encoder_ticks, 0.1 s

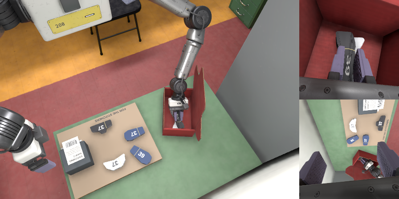R joints 97 44 -83 92 96 -98 136, 569 -241 501, 5 6 -100, -100 -6 -6, 94. L joints 45 52 -94 90 -6 -22 -99, 508 290 48, 66 -28 -70, -39 -92 0, 19. Torso joints 544. Base. Camera 840 -42 1108, -41 21 -89, 44 90 0
3152,2546,1109,3096,3136,938,3591,94,2557,2645,978,3076,1983,1800,921,19,544,0,0,2048

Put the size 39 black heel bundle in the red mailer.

3152,2546,1109,3096,3136,938,3591,94,2557,2645,978,3076,1983,1800,921,59,544,0,0,2048
